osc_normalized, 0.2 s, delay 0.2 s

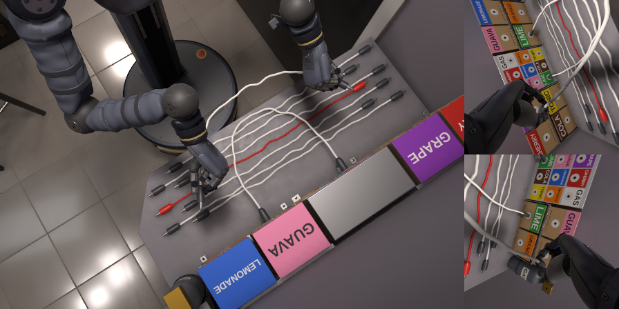R 518 -220 221, 33 -73 -60, 81 54 -21, 1, tips 8 36 123, 21 59 126, 6 45 62, -10 43 56, -22 42 51. L 525 205 210, 56 57 -59, -53 80 28, 2, tips 11 -34 124, 21 -59 126, 7 -45 62, -10 -43 56, -22 -42 50. Camera 638 -229 1117, -15 13 -98, 64 76 0

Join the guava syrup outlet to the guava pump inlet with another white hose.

[0.080, 0.105, 0.000, -0.053, 0.070, 0.206, 1.00, 0.004, 0.001, 0.001, -0.002, 0.009, 0.007, 0.000, 0.000, 0.000, 0.000, 0.000, 0.000, 0.000, 0.000, 0.000, 0.075, -0.083, -0.036, 0.067, 0.053, -0.204, 1.00, 0.000, 0.000, 0.000, 0.000, 0.000, 0.000, 0.000, 0.000, 0.000, 0.000, 0.000, 0.000, 0.000, 0.000, 0.000]
